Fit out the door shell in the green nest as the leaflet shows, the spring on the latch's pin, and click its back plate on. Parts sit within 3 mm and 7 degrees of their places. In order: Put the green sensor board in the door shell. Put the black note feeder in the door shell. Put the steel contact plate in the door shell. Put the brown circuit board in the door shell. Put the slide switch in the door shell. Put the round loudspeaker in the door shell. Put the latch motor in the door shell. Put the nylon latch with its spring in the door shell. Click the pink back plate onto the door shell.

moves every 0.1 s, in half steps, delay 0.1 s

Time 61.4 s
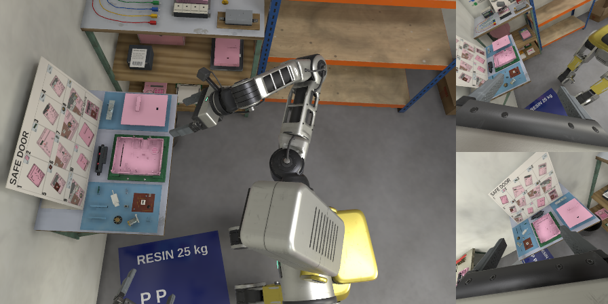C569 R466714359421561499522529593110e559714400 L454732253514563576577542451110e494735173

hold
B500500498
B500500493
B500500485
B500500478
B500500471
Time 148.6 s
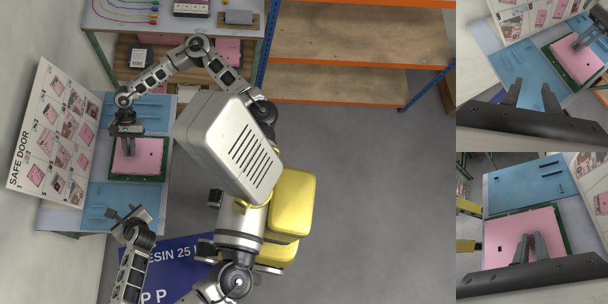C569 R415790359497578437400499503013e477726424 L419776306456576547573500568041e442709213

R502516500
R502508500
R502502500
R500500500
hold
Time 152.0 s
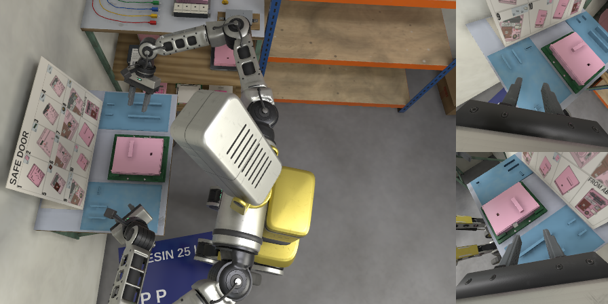C569 R421775398472577442410500543045e507721437 L419776306456577547573500568041e442709213

done
